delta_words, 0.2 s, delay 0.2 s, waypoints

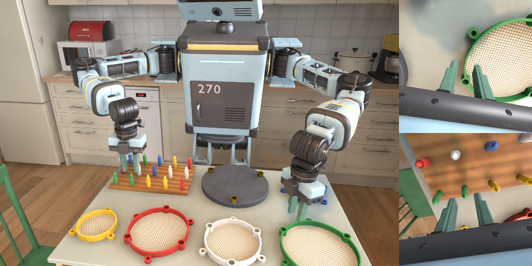R -234 482 773, 0 100 0, 99 0 -13, 30. L 271 512 585, 0 100 0, 37 0 -93, 26. Base. Camera 673, 0 41 91, 100 0 0

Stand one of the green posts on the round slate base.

R left 1 down 23 tipaway 0 L right 0 tipaway 0 B500500500
